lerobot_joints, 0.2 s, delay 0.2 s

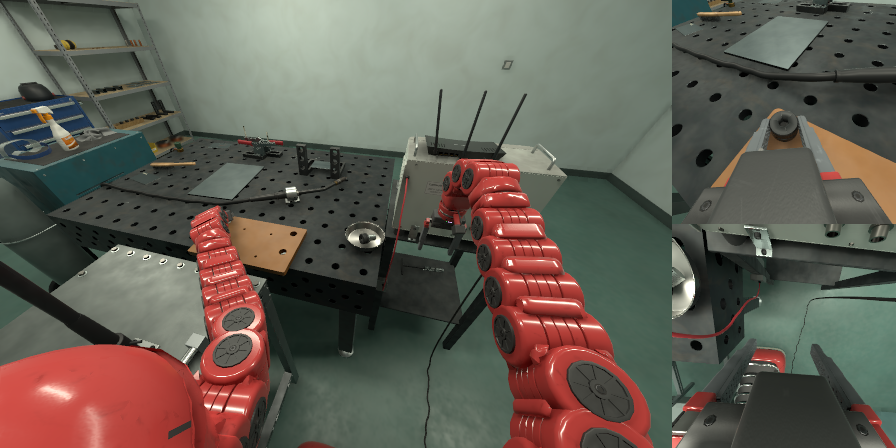R joints 19 35 -13 2 7 -36 9, 715 -160 108, 0 0 -100, 0 -100 0, 80. L joints 10 24 19 5 24 -14 -16, 749 650 48, 67 48 -57, 58 -81 0, 39. Torso joints 606. Camera 163 20 632, 73 19 -65, 25 -97 0
{"right_j1.pos": 19.2, "right_j2.pos": 34.6, "right_j3.pos": -13.3, "right_j4.pos": 1.6, "right_j5.pos": 6.6, "right_j6.pos": -36.2, "right_j7.pos": 8.8, "right_grip.pos": 100, "left_j1.pos": 10.1, "left_j2.pos": 24.2, "left_j3.pos": 19.0, "left_j4.pos": 4.7, "left_j5.pos": 24.0, "left_j6.pos": -13.5, "left_j7.pos": -15.8, "left_grip.pos": 49, "t1.pos": 606.3}

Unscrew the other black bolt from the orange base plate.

{"right_j1.pos": 18.9, "right_j2.pos": 34.2, "right_j3.pos": -13.0, "right_j4.pos": 2.3, "right_j5.pos": 6.1, "right_j6.pos": -36.7, "right_j7.pos": 8.7, "right_grip.pos": 100, "left_j1.pos": 3.8, "left_j2.pos": 25.7, "left_j3.pos": 18.0, "left_j4.pos": 3.0, "left_j5.pos": -10.7, "left_j6.pos": -12.8, "left_j7.pos": 22.3, "left_grip.pos": 67, "t1.pos": 605.3}
